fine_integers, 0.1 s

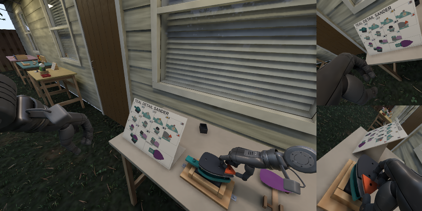R 414 -289 133, 11 16 -98, 63 76 19, 19, tips 17 23 107, 17 69 108, 7 45 63, -10 42 56, -22 42 51. L 371 221 325, 1 0 -100, -98 18 -1, 19, tips 15 -30 124, 24 -63 125, 7 -64 125, -10 -41 66, -21 -39 60. Base. Camera 110 -1 597, 88 -1 -47, -1 -100 0
41378,-28939,13311,10416,28967,2927,1900,1669,2305,10681,1721,6864,10793,659,4546,6263,-1002,4222,5613,-2183,4181,5099,37128,22094,32540,-20117,24049,-23,1892,1518,-2962,12432,2385,-6321,12487,660,-6386,12476,-1020,-4068,6632,-2140,-3924,5960,0,0,0

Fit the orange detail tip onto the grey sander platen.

41236,-28983,12741,10450,29010,2661,398,1723,2768,10492,1819,6210,10604,660,4554,6265,-1013,4242,5597,-2145,4182,5088,37080,22097,32383,-20118,24056,-11,1933,1529,-2940,12437,2368,-6381,12553,662,-6391,12473,-1026,-4088,6629,-2076,-3875,5927,10,-1,0
